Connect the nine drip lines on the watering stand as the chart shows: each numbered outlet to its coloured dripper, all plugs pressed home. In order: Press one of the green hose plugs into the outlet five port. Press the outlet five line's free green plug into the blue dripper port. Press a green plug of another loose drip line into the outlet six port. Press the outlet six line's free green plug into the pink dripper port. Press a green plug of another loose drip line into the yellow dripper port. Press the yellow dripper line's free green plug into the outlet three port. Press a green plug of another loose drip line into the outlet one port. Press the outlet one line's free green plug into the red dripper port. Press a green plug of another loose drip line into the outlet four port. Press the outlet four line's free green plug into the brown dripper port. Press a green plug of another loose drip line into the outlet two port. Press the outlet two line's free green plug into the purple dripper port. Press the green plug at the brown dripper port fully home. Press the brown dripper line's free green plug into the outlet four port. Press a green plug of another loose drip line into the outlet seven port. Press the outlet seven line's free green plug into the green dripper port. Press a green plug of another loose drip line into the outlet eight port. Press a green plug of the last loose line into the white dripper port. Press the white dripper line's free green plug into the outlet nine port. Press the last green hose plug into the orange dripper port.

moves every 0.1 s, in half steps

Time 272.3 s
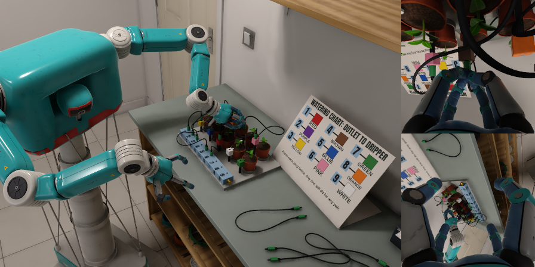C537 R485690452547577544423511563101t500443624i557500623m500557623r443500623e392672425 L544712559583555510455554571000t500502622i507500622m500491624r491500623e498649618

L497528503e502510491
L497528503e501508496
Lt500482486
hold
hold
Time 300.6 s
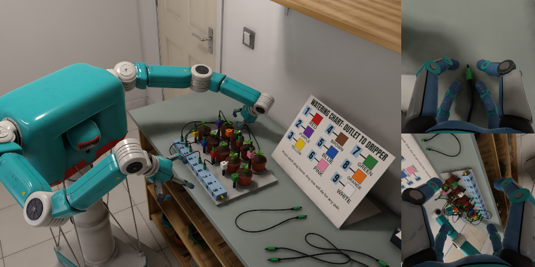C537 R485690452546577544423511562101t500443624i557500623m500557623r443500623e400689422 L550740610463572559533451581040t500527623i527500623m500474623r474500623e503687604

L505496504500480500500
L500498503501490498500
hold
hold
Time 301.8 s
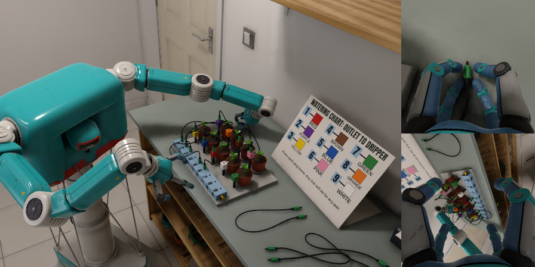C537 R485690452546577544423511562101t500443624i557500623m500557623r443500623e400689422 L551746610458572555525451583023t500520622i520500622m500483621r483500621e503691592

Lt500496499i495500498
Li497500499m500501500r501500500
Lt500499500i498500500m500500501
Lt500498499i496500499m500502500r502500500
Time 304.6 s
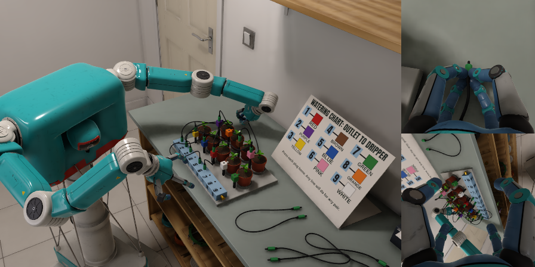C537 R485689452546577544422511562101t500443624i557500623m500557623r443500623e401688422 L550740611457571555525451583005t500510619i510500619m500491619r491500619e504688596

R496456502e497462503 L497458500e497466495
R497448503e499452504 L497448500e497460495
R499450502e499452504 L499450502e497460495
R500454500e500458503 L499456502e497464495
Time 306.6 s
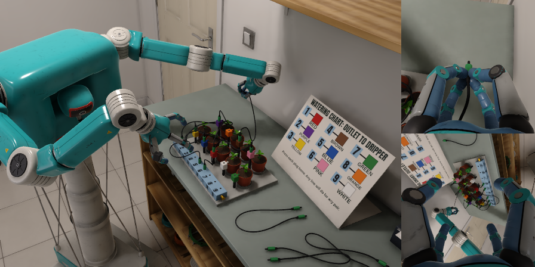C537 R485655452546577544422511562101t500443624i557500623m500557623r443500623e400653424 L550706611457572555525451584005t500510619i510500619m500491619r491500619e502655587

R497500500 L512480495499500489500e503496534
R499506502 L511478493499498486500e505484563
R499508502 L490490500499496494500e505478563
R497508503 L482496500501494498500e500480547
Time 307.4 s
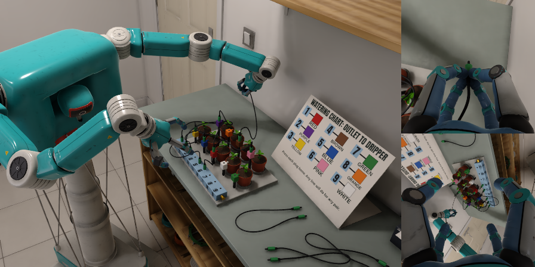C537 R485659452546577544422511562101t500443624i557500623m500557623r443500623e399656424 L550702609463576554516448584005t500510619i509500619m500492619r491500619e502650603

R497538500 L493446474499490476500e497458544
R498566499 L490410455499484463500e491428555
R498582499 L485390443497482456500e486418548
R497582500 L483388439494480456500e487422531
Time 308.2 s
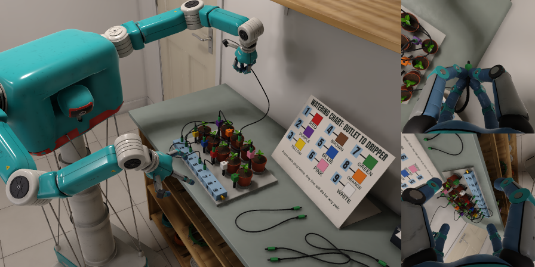C537 R485687452546577544422511562101t500443624i557500623m500557623r443500623e393672425 L545665585501591542464461585005t500510619i509500619m500492619r491500619e496620617

R499518502 L440436422473462439500e476458529
R499504502 L429464420466462438500e479474529
L417490418459462440500
L410512420458462444500
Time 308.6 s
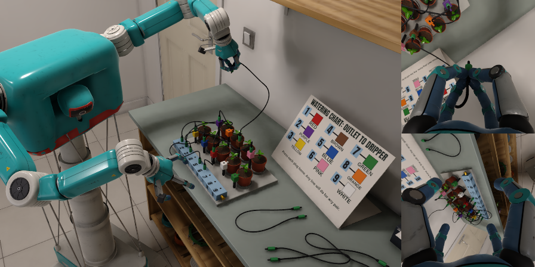C537 R485690452546577544422511562101t500443624i557500623m500557623r443500623e392674426 L531656567535590525433505574005t500510619i509500619m500492619r491500619e491613623

L410534423460468454500
L414554429466476466500
L423572439480486483500
L434588448
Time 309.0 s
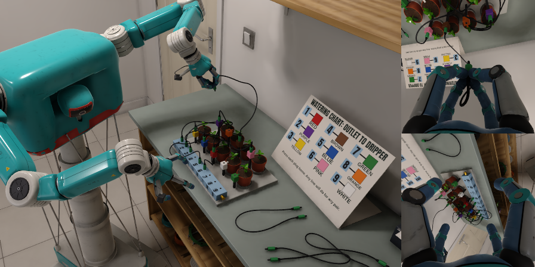C537 R485690452546577544422511562101t500443624i557500623m500557623r443500623e392674426 L514667552555583513428539557005t500510619i509500619m500492619r491500619e495616616

L446598458
L454608465e529554433
L459614471e524558437
L464614475
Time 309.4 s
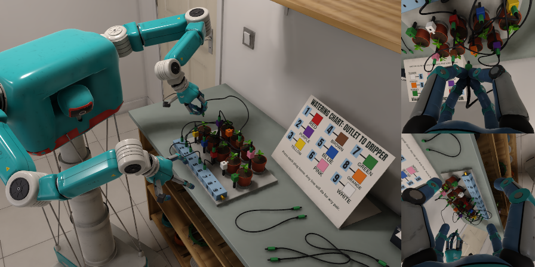C537 R485690452546577544422511562101t500443624i557500623m500557623r443500623e392674426 L504690543554583513427539556005t500510619i509500619m500492619r491500619e502627601

L467614478498500499500
L470616480
L474606484
L479592488e495564462
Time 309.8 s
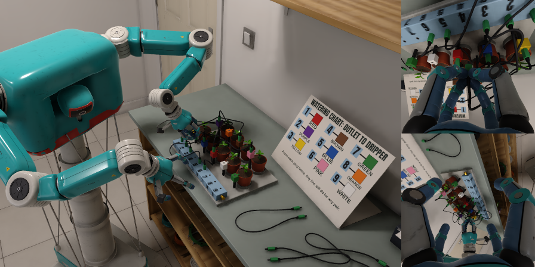C537 R485690452546577544422511562101t500443624i557500623m500557623r443500623e392674426 L498715539555583513427540556005t500510619i509500619m500492619r491500619e503645590

L485572493
L491552495
L496528499
L497508500
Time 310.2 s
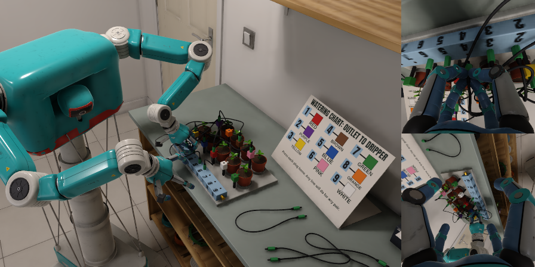C537 R485690452546577544422511562101t500443624i557500623m500557623r443500623e392674426 L496728537555583512427540556005t500510619i509500619m500492619r491500619e502653586

hold
hold
L501500498503500505500
L505502497507500511500
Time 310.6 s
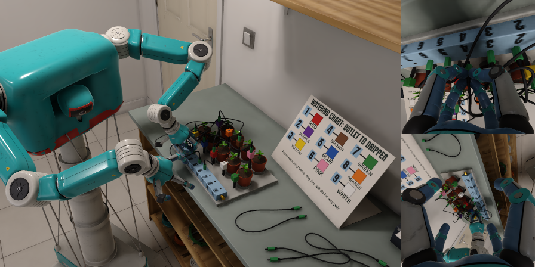C537 R485690452546577544422511562101t500443624i557500623m500557623r443500623e392674426 L496728537554583513427538556005t500510619i509500619m500492619r491500619e502653586

L507502495507500511500
L507502495507500511500
hold
hold
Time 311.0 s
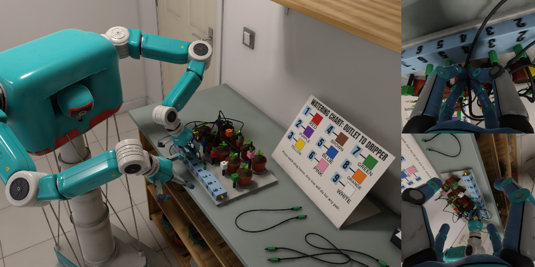C537 R485690452546577544422511562101t500443624i557500623m500557623r443500623e392674426 L497729536547586517424530558005t500510619i509500619m500492619r491500619e502653585

hold
L499504504504500498500
L499510507505500497500
L499512507505500497500
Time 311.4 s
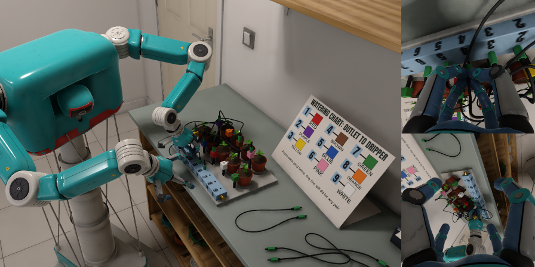C537 R485690452546577544422511562101t500443624i557500623m500557623r443500623e392674426 L497730537548586519425530559005t500510619i509500619m500492619r491500619e502653584

L499512504
L499512502
L497512503
hold
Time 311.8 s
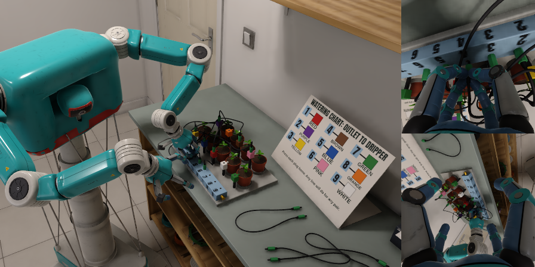C537 R485690452546577544422511562101t500443624i557500623m500557623r443500623e392674426 L497731537550584520425530559005t500510619i509500619m500492619r491500619e502655584

L499512504
hold
hold
L499502504
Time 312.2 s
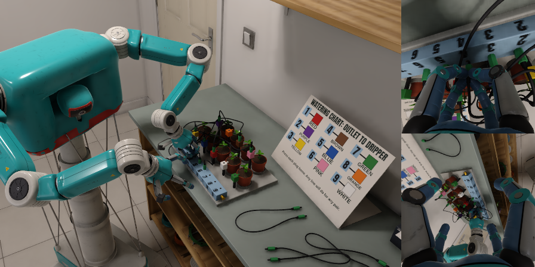C537 R485690452546577544422511562101t500443624i557500623m500557623r443500623e392674426 L497731537550584520425530559005t500510619i509500619m500492619r491500619e502655584

L499494504
L500494503
L499494502
L497496503494500495500
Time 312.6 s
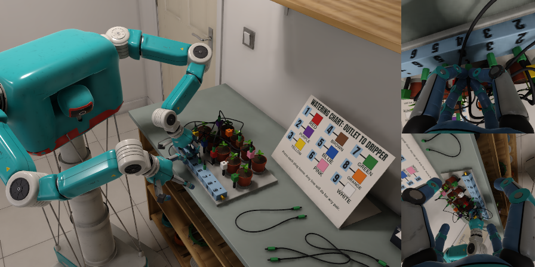C537 R485690452546577544422511562101t500443624i557500623m500557623r443500623e392674426 L497731537549585520425530559005t500510619i509500619m500492619r491500619e502654584

L499498504488500490500
L498504506489500491500
L497506503
L499508502
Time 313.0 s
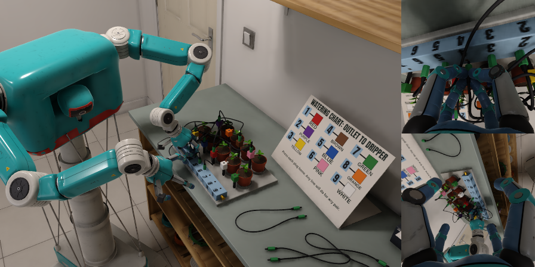C537 R485690452546577544422511562101t500443624i557500623m500557623r443500623e392674426 L497731538554583514427538557005t500510619i509500619m500492619r491500619e502655586

L500512500
L499514502
hold
hold
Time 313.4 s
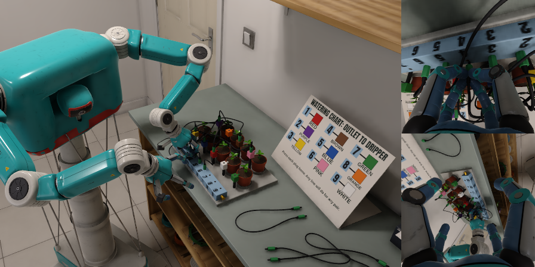C537 R485690452546577544422511562101t500443624i557500623m500557623r443500623e392674426 L497731538554583514427538557005t500510619i509500619m500492618r491500618e502656586

L500502503e501492496
L500494503e501490498
hold
L499494502
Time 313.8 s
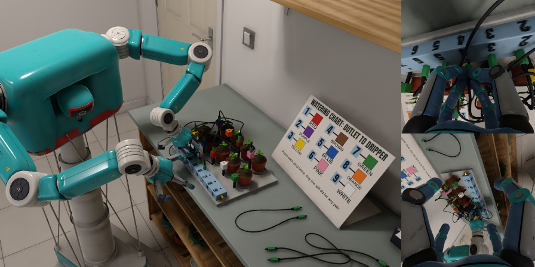C537 R485690452546577544422511562101t500443624i557500623m500557623r443500623e392674426 L498731538553583515427537557005t500510619i509500619m500492619r491500619e502654586

hold
hold
hold
L497496497497500500500
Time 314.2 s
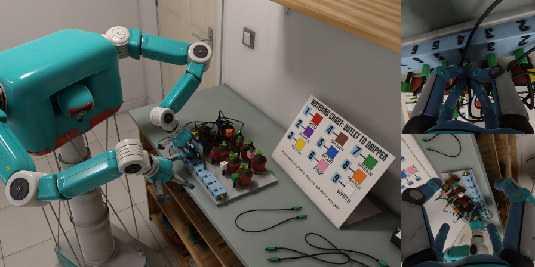C537 R485690452546577544422511562101t500443624i557500623m500557623r443500623e392674426 L497731538553583515427537557005t500510619i509500619m500492619r491500619e502654586

L494494495495500503500
L495494496
hold
hold
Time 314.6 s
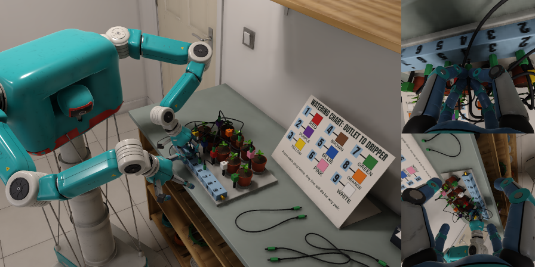C537 R485690452546577544422511562101t500443624i557500623m500557623r443500623e392674426 L497730537552584513426537556005t500510619i509500619m500492619r491500619e502654586

hold
L499498502
L499502502
L499506502
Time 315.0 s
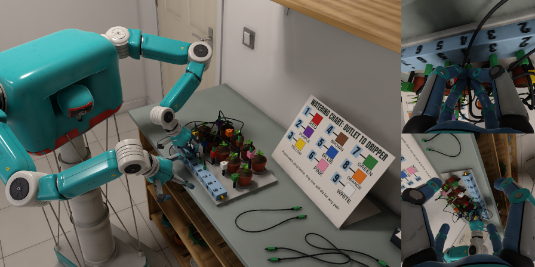C537 R485690452546577544422511562101t500443624i557500623m500557623r443500623e392674426 L497731537552584513426537556005t500510619i509500619m500492619r491500619e502654586

L497508500
L497508500
L499506502
hold
